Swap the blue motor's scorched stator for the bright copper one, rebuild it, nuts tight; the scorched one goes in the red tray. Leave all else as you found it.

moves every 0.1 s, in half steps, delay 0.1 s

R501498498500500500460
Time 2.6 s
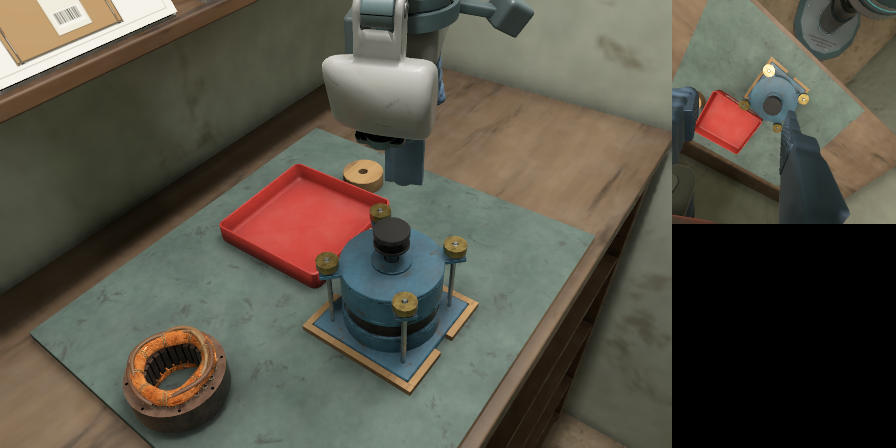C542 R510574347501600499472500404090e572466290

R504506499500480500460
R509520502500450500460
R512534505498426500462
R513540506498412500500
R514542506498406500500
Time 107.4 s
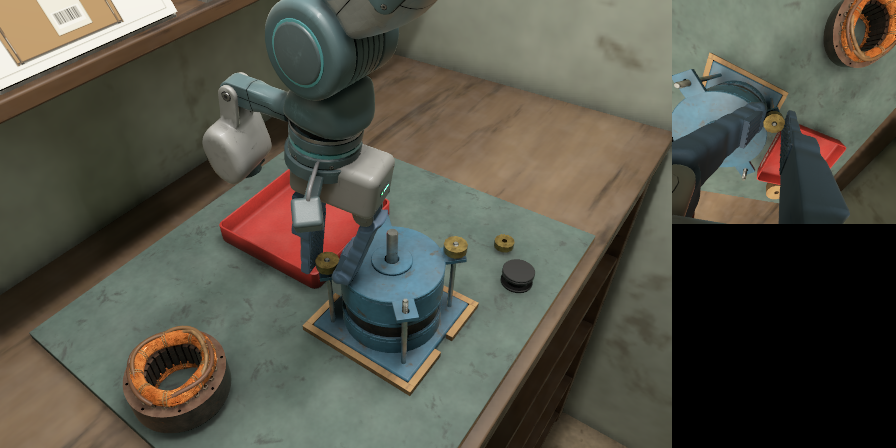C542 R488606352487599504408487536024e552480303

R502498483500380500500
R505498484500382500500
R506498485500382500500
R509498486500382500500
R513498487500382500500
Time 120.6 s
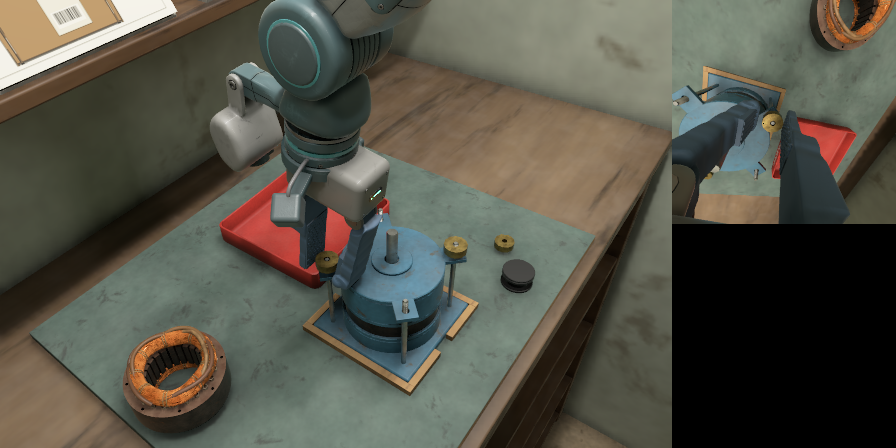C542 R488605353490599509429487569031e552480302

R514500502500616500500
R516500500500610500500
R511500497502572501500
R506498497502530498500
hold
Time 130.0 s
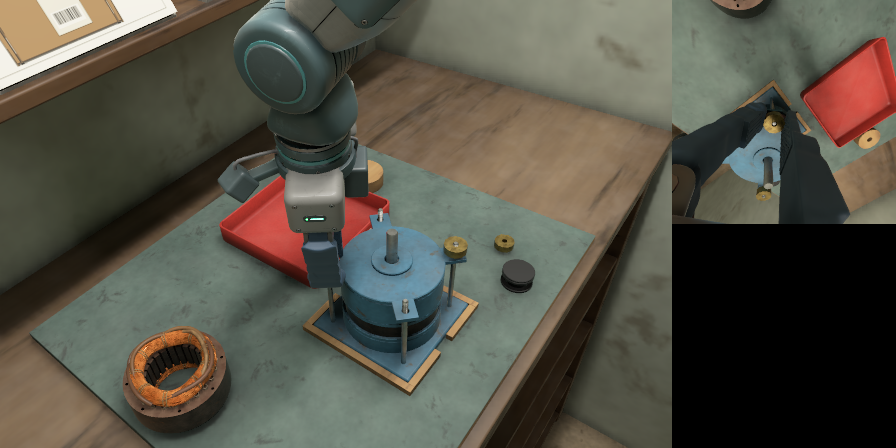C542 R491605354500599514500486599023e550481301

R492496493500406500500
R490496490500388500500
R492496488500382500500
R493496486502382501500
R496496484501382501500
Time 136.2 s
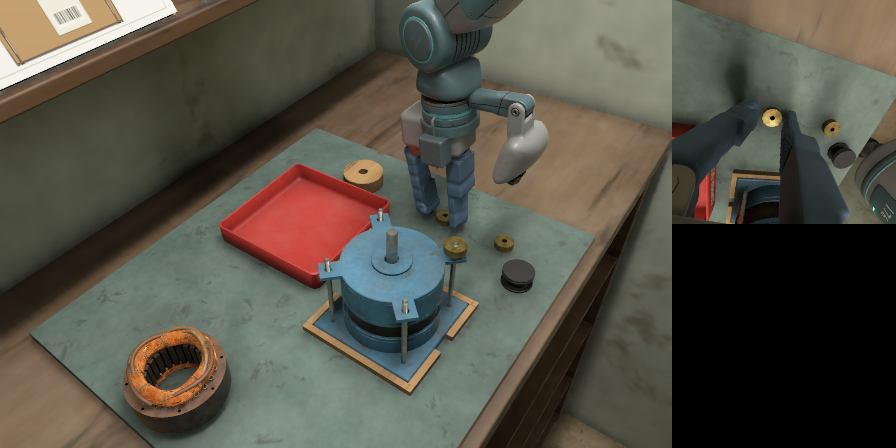C542 R532625390511599490574486434031e561500334

R489434456500594500500
R487434456499598502500
R486434456499600502500
R487436455498600501500
R486442453498600500500
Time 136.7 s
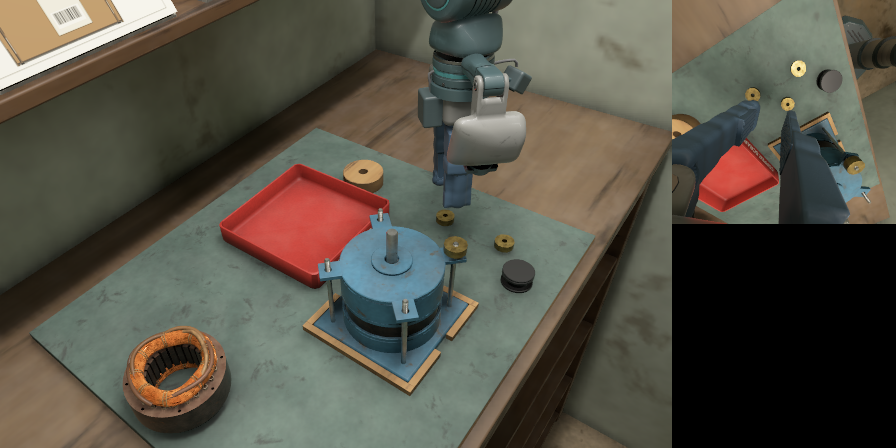C542 R529609380500599487501487401031e566488325

R486452449498598500500
R483464443500598500500
R482474438500600500500
R480484433498600501500
R482492431499598501500
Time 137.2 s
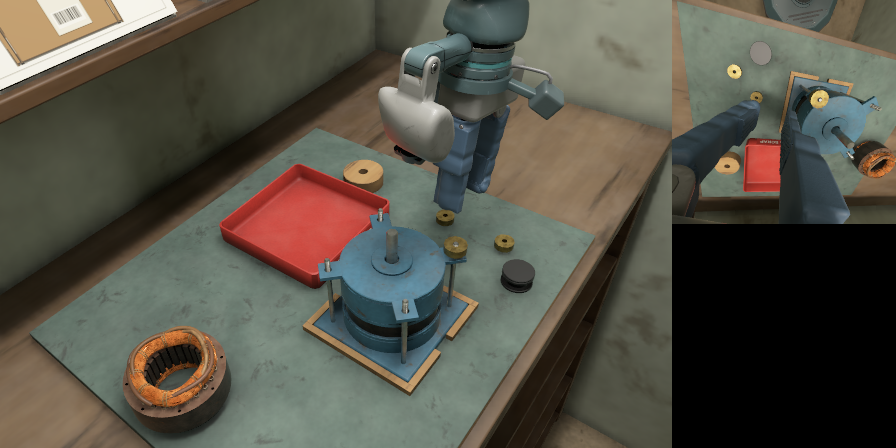C542 R524600366490599491424487436031e571476312

R483496437499586502500
R487496448499570502500
R493496469499542502500
hold
R500498498500502500500
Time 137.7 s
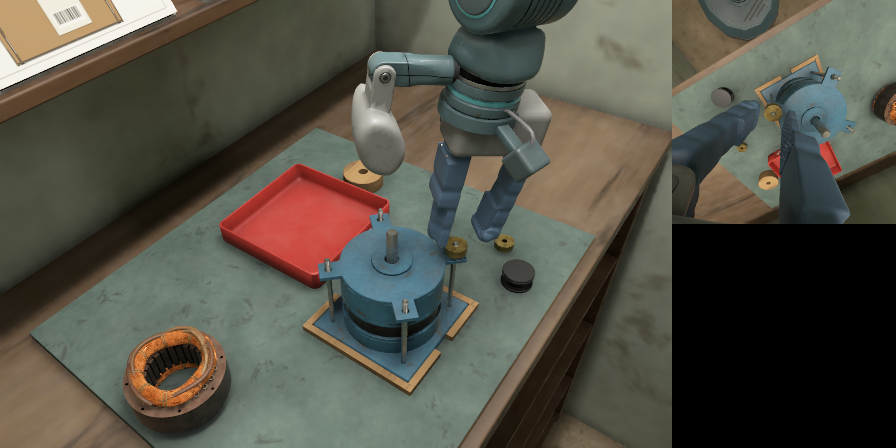C542 R521600354486599498402486489031e572470302

hold
hold
hold
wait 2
R502512496
R503526494
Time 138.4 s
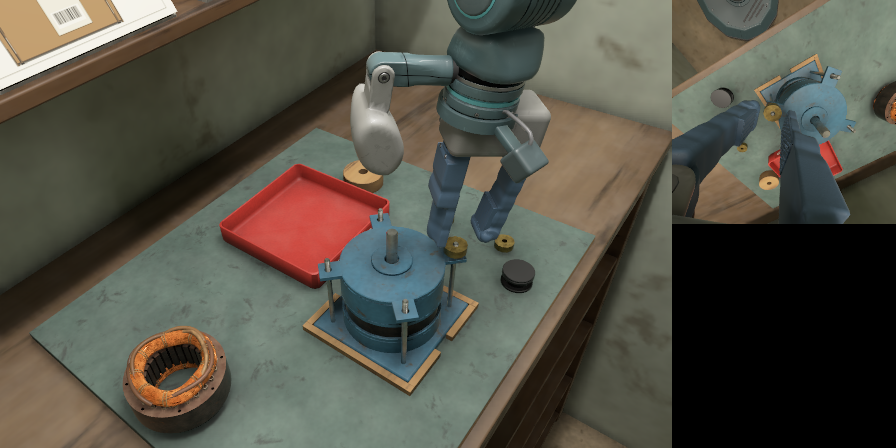C542 R521600354486599498402486489031e572470301

R503530494
R502522496
R502510496
R502502496
hold
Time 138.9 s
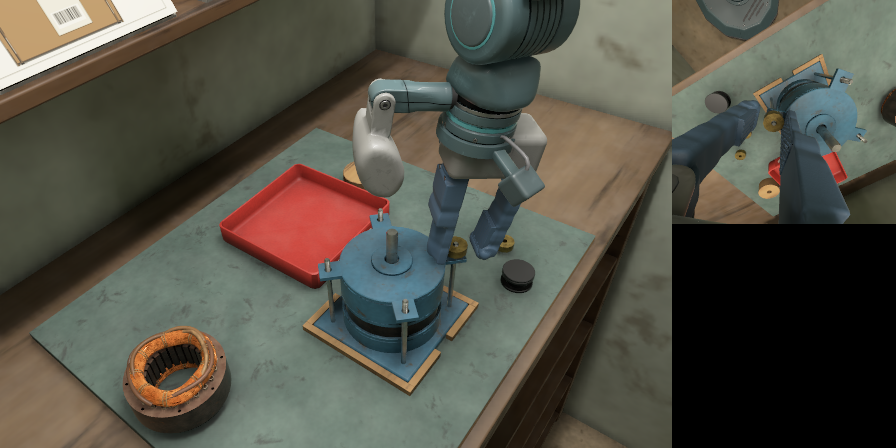C542 R521606353486599498402486489031e570472304

hold
R500498498500500500469
hold
hold
hold
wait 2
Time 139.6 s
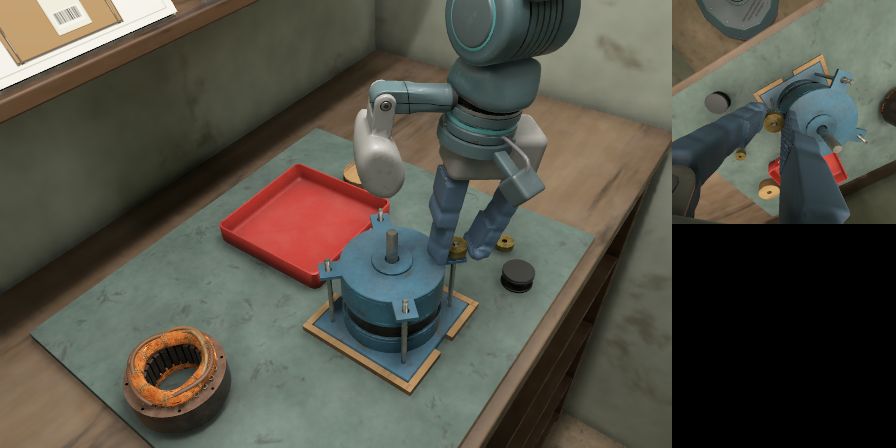C542 R521606353486599498402486489023e570472304

R500496496502488500500
R503496494502466500500
R503496490500436500500
R505498487500408500500
R509498486500392500500
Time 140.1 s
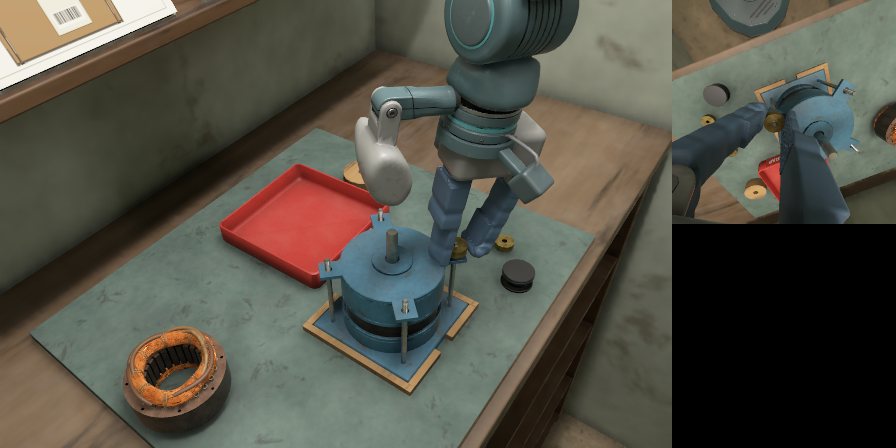C542 R521606353487599495406486468023e570473305

R509498487500386500500
R512498489500386500500
R512498490500388500500
R514498493502388499500
R513498496502388499500
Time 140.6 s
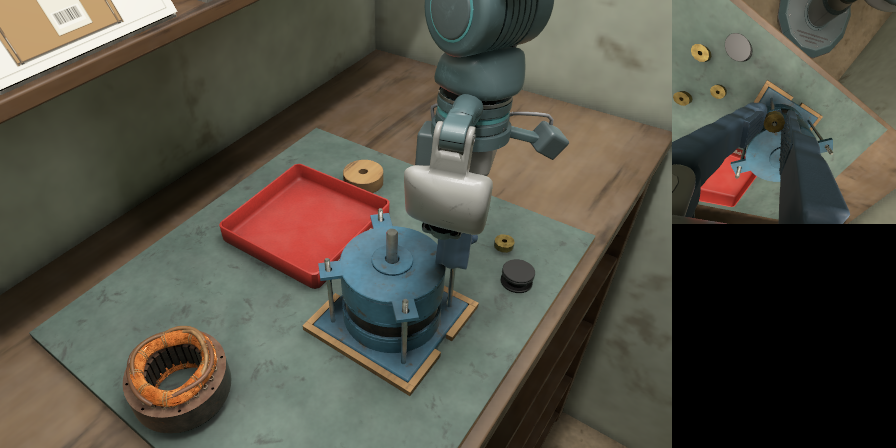C542 R524606351496599486473486405023e568475307

R514498497500386500500
R514498500500386500500
R512498502500388500500
R511498504500388500500
R509498505501386498500
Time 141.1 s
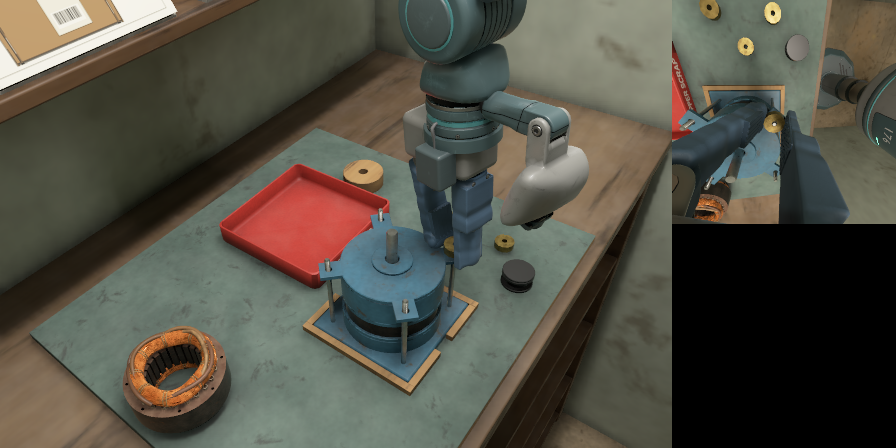C542 R527606352509599489565486425023e565475307

R506498508502386499500
R504498507500388500500
R502498508500388500500
R499498508500386500500
R497496508500386500500
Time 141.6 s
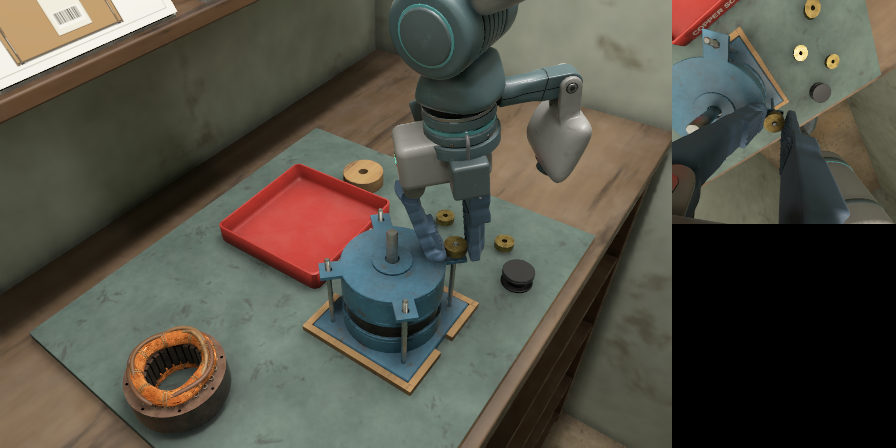C542 R528606355514599502598486513023e564474304

R496496505501410498500
R498496499501454498500
hold
R501498496501498501500
hold
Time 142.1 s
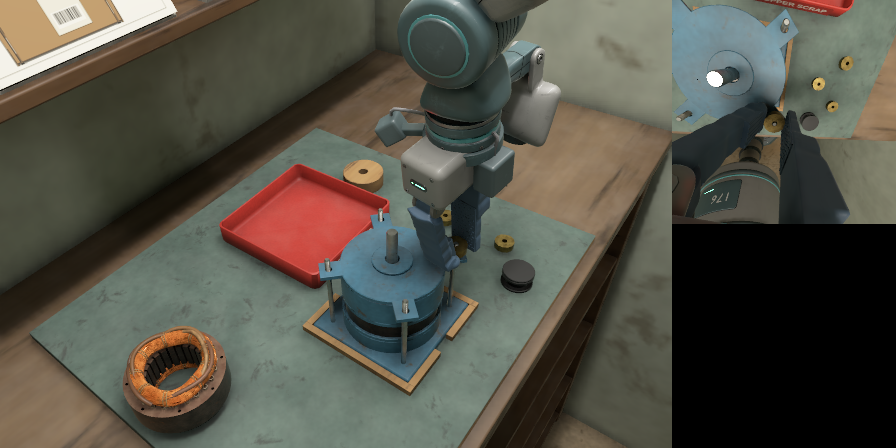C542 R527606356511599509573486567023e565473303

hold
R501496496501502499510
R501496496501502499508
hold
R501498496
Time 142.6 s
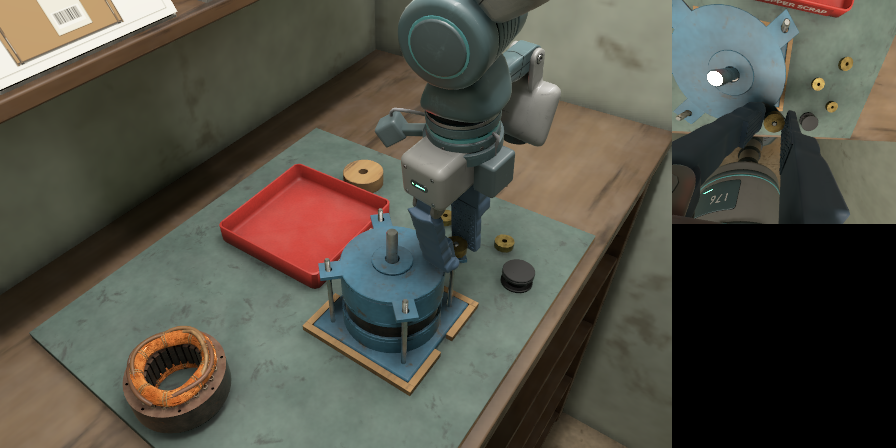C542 R527606356511599509573486567031e565473302

R501498496500506500500
R504498493500532500500
R508496491500562503500
R507496488500592503500
R506496485500610500500
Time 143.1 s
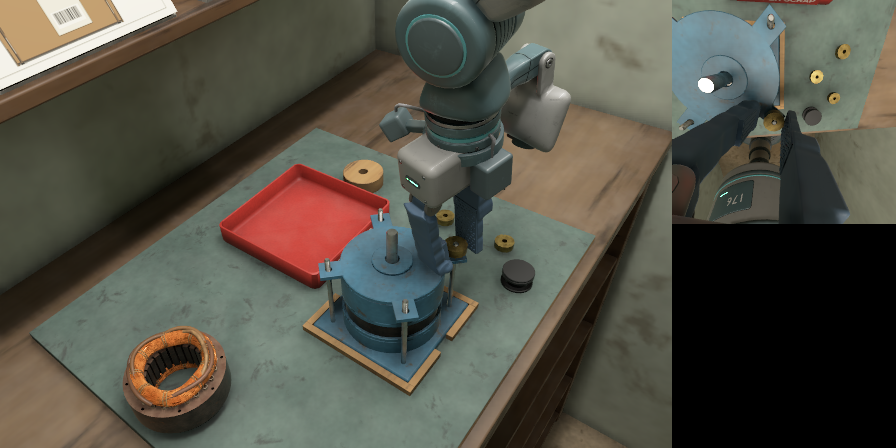C542 R528605356512599507585486551031e565473303

R503498482498618499500
R501500482500618500500
R497498482500618500500
R496498485500618500500
R491498487498618501500
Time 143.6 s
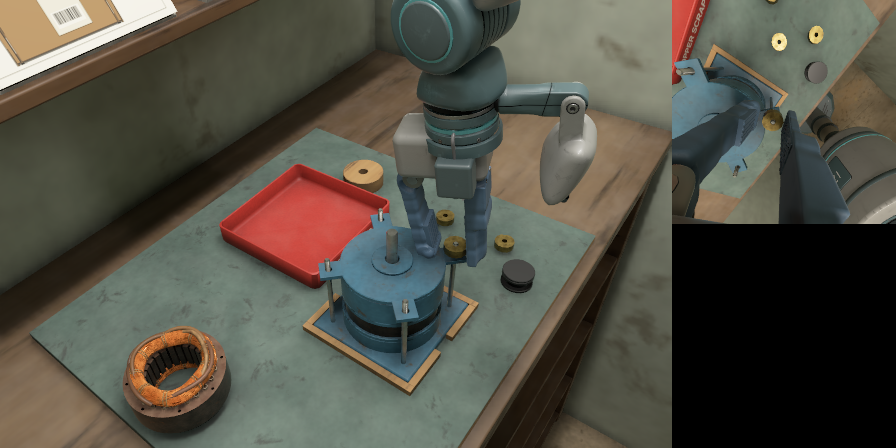C542 R528605352513599494589486456031e565475305

R488498489498616501500
R486496491499616502500
R488496494500618500500
R486498498500618500500
R486498499500618500500
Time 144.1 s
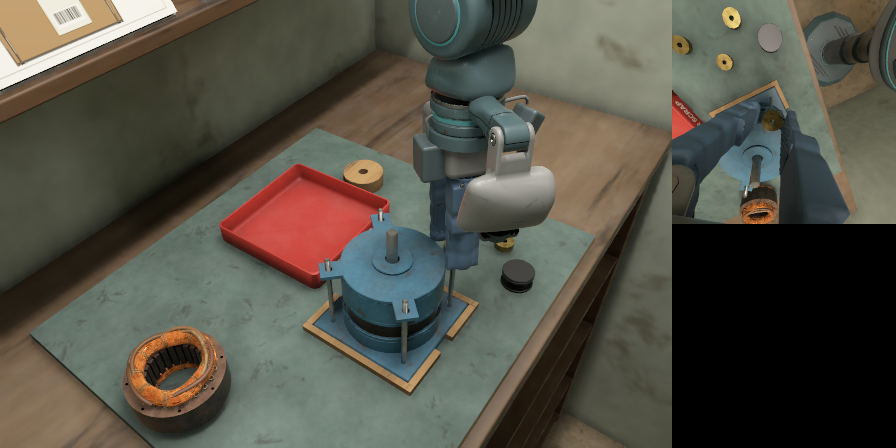C542 R525605350501599486507486401031e567475307

R486498504500618502500
R489496506501618502500
R492496510501616502500
R494496511501616501500
R497498512500618500500
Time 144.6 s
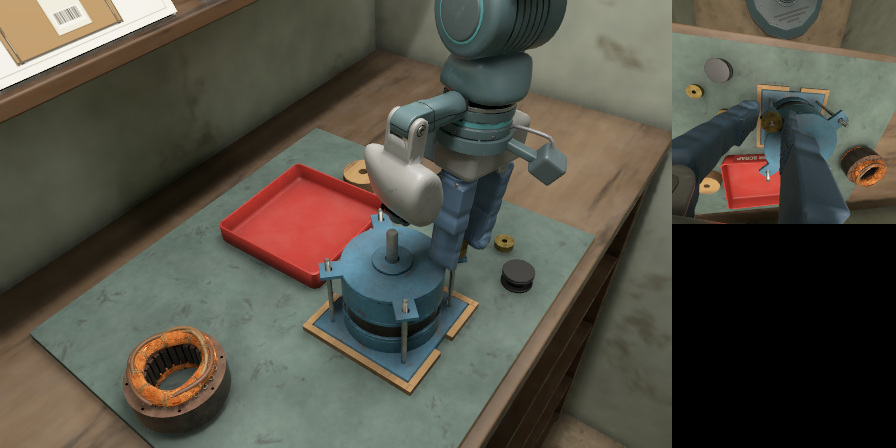C542 R521605352489599492419486444031e569473305

R499498513499618502500
R501498514500618502500
R504496512502616500500
R507496511502614500500
R509496509501614502500
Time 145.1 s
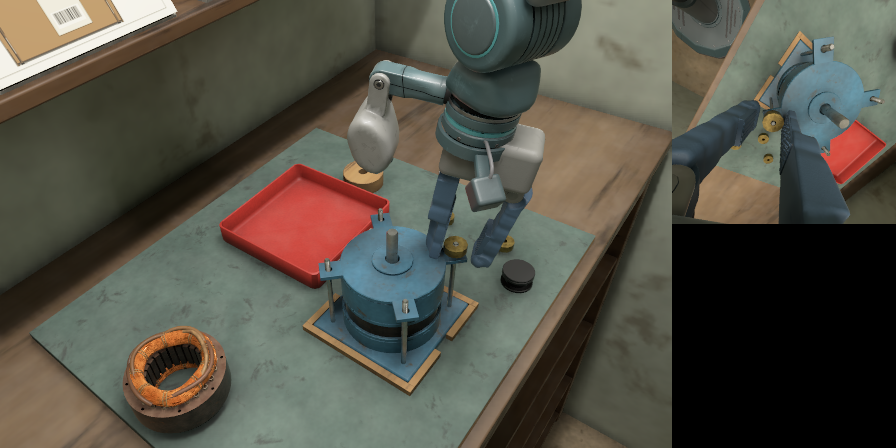C542 R521606356488599505410487541031e570472303

R513498508501614502500
R516498504500614500500
R514498499500614500500
R516500497500614500500
R513500496500580500500
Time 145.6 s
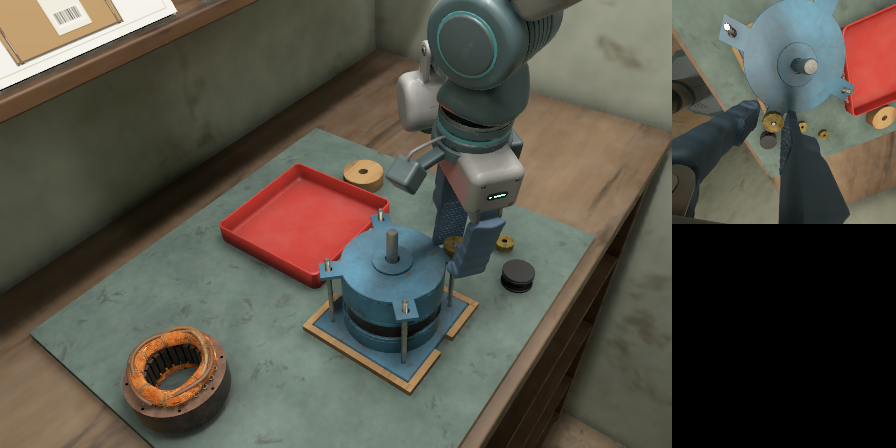C542 R524606357498599513485487598031e568472301

R508500496500538500500
hold
hold
R501500496502498500469
hold
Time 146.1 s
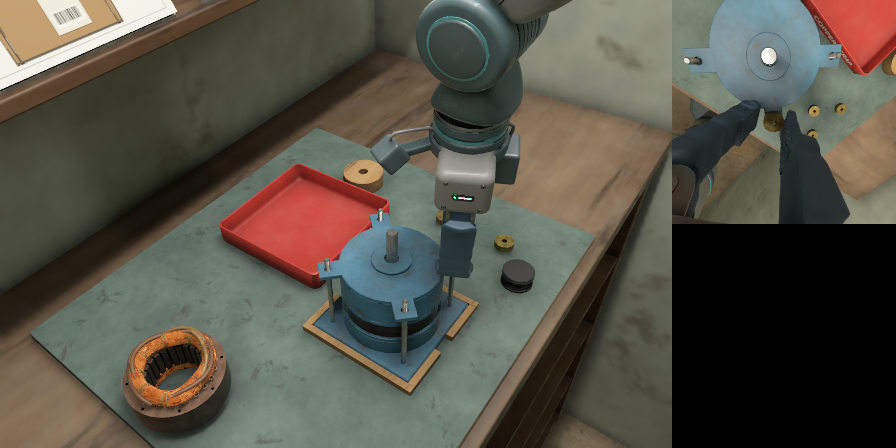C542 R525606357503599513522487597031e567472302

hold
hold
hold
R497500497498482500500
R495500497500456500500
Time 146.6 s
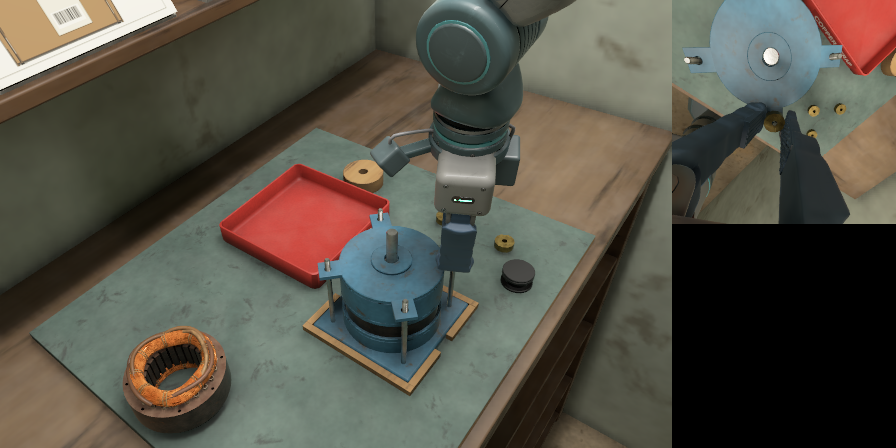C542 R525606357503599514521486597023e567472301

R491500496500426500500
R490500495500402500500
R488500491500390500500
R488500489500388500500
R490500489500388500500
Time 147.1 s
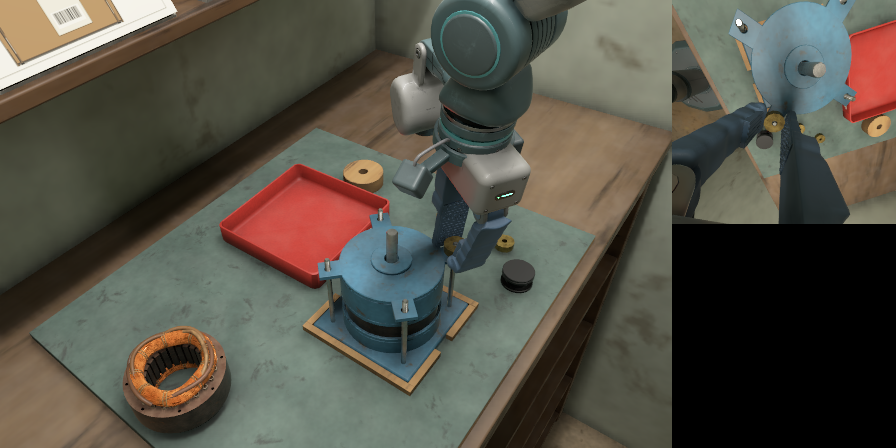C542 R523606357494599512458487590023e569471301

R492500487501388498500
R493500484503386500500
R497500483500382500500
R499500481500378500500
R503500481500378500500
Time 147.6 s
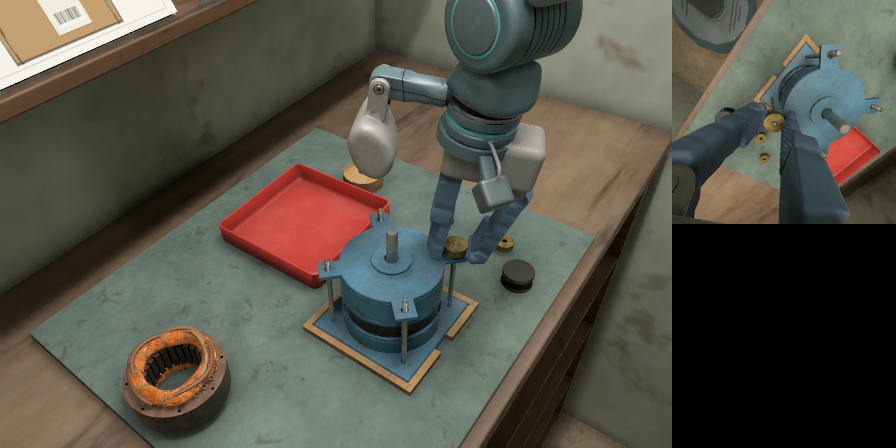C542 R521606355487599502402487514023e570472303

R505500482500380500500
R507500483498380499500
R510500485498378499500
R513500487500378500500
R514500489500378500500
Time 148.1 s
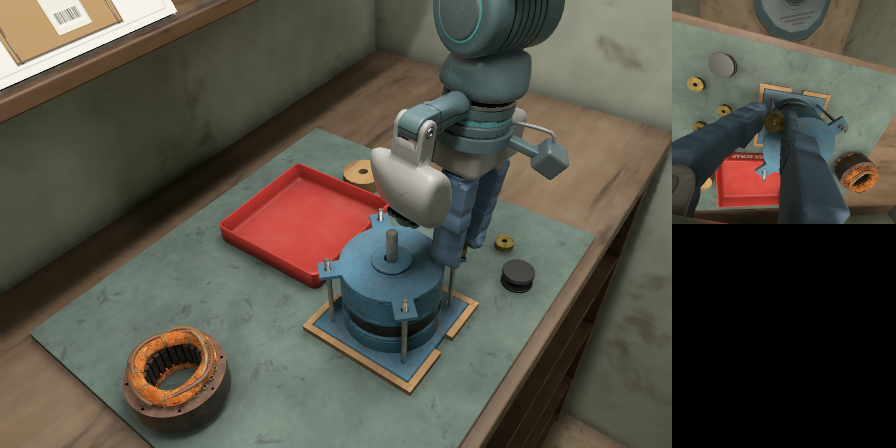C542 R522606351492599489439487422023e569474306

R514500493500378500500
R515500494500378500500
R514500497500378500500
R514500500500380498500
R512500503499380497500
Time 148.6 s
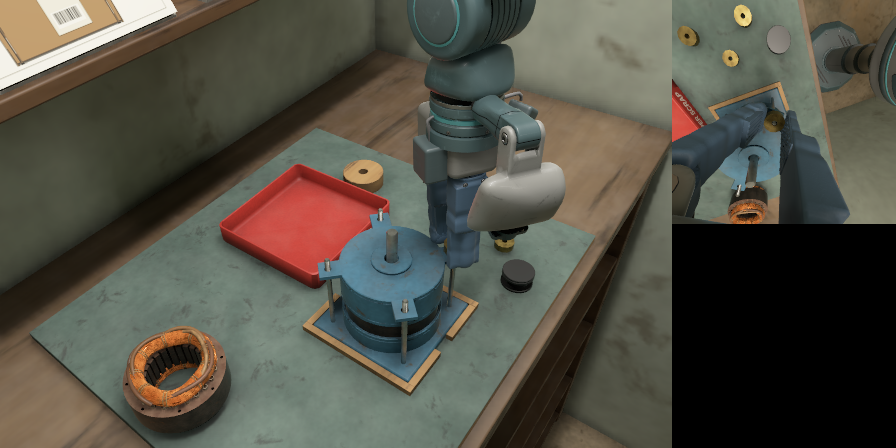C542 R526605351505599488537487408023e566475307

R511500505498378499500
R507500507500378500500
R505500508499378498500
R503500509499378498500
R499500510500378498500
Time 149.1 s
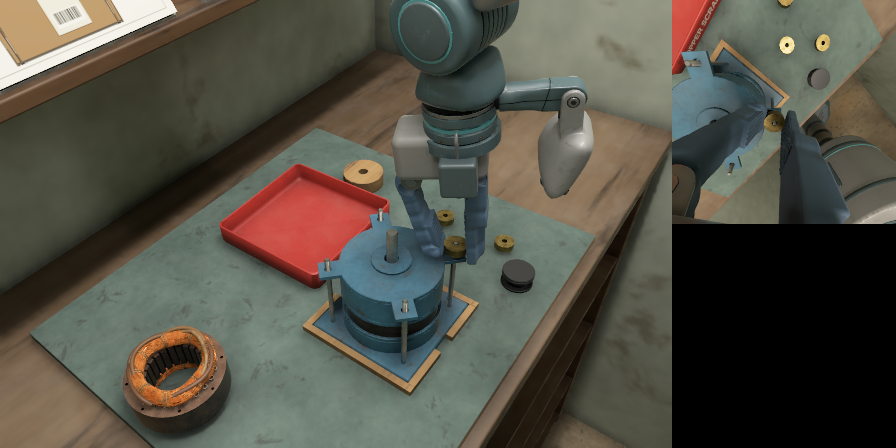C542 R528605354513599498598486486023e564475305

R495500508500378498500
R496500507501400498500
R497500501501444498500
R500500497501480498500
hold
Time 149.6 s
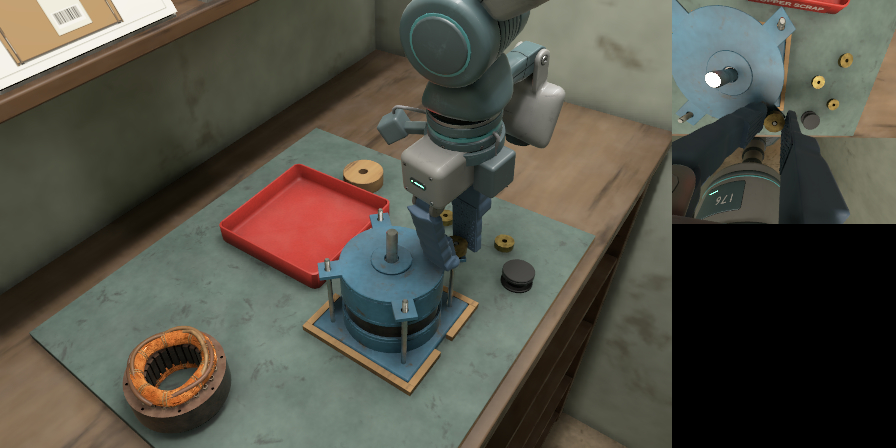C542 R527605356510599509574487566023e565473303

hold
R501500496501500499510
R501500496501500499508
hold
hold
R501500496500502500500
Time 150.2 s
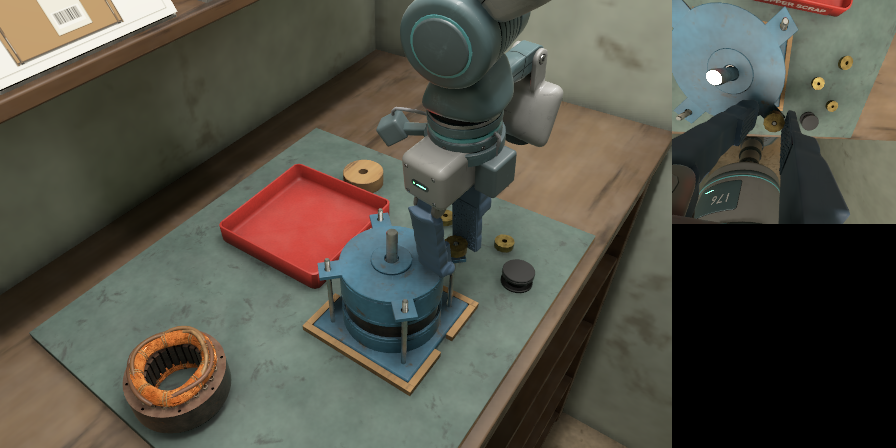C542 R527605356510599509573486566032e565473302

R503498494500526500500
R505496491500558500500
R507496488500588500500
R506496483500608500500
R504498480500616500500
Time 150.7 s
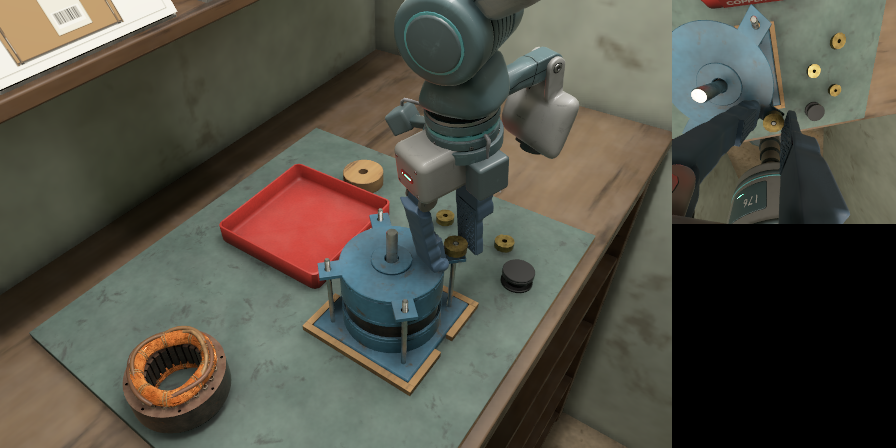C542 R528605355513599505592486537031e565474303

R501498482500618502500
R498498484500618502500
R494498485498618500500
R492498484498618501500
R489498489500618500500
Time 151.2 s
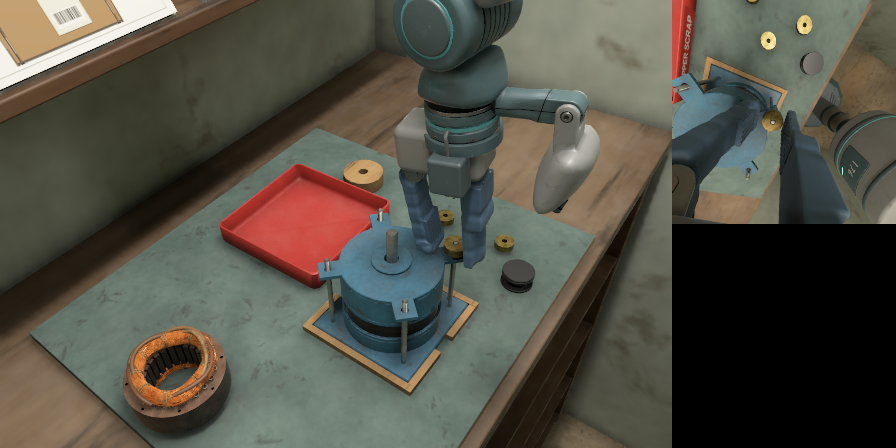C542 R528605351511599492579486440031e565475306

R487496491500618500500
R487498495499616502500
R486498498499616502500
R488498499500618502500
R486496502500618502500
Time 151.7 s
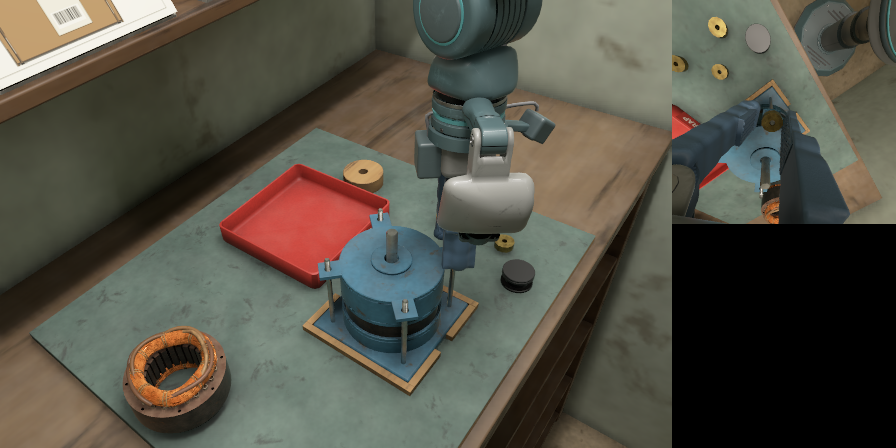C542 R524606350499599486489486402031e567475307

R487496506501618502500
R492498510500618500500
R494498511500616500500
R496496512500616503500
R499496513501618503500
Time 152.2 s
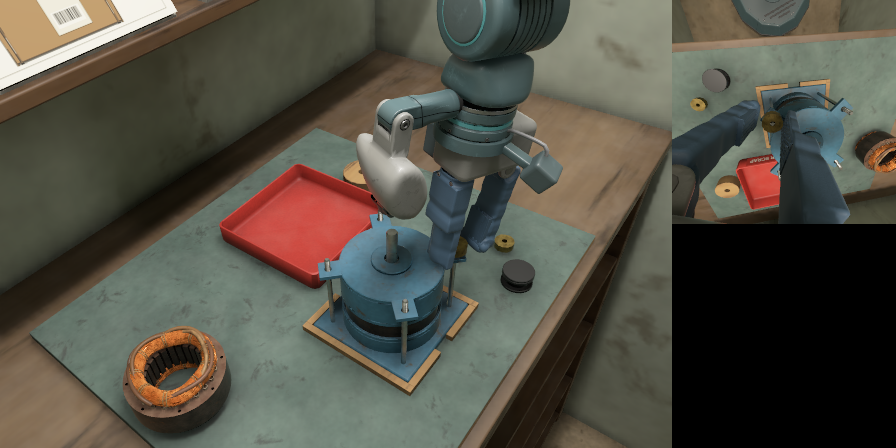C542 R521606352488599494410487459031e569473305

R501496513500618500500
R504498512500618500500
R506498511500616502500
R510496509501614502500
R513496508500612500500
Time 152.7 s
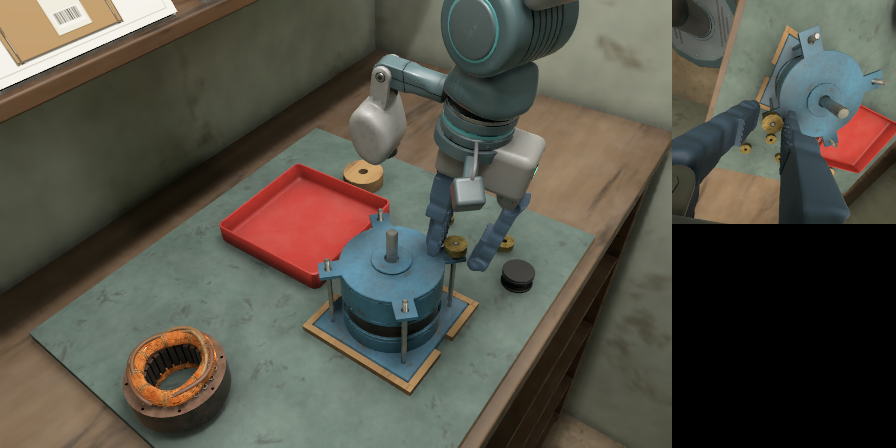C542 R521606356489599507419486557031e570471302

R514498505500612500500
R514500500500614500500
R514500497500616500500
R513498496500586500500
R508500494500542500500
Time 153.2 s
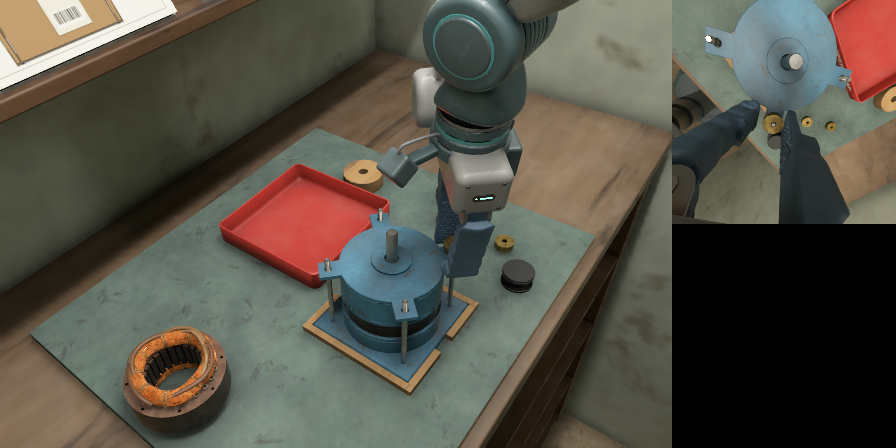C542 R524606358500599513503487599031e567472301

hold
hold
R503500495502498498469
hold
hold
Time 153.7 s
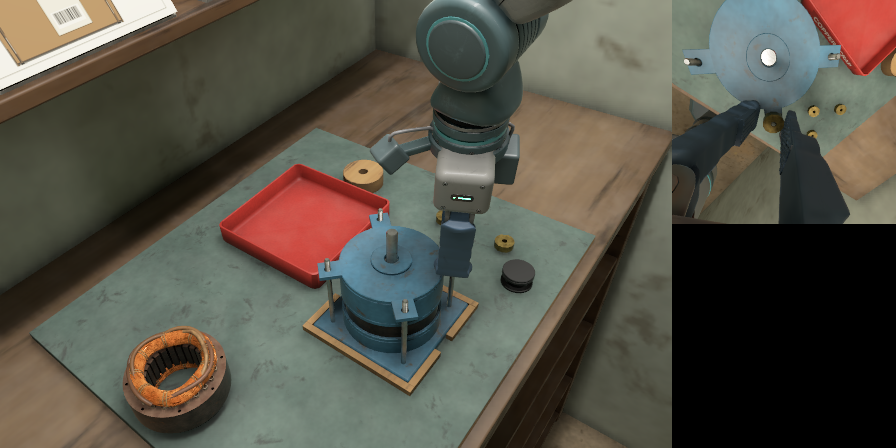C542 R525606358503599514521486597031e567472301

hold
R501500496
R499500496498484500500
R497498495498460500500
R493498495500430500500
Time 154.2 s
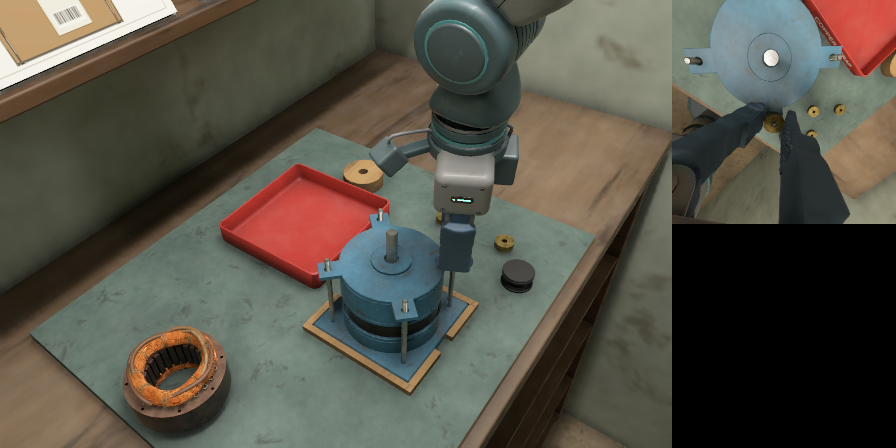C542 R525606357503599514518486597024e567472301

R491498493500404500500
R490498492500390500500
R490498490502388500500
R492498488502388501500
R493498485501388498500
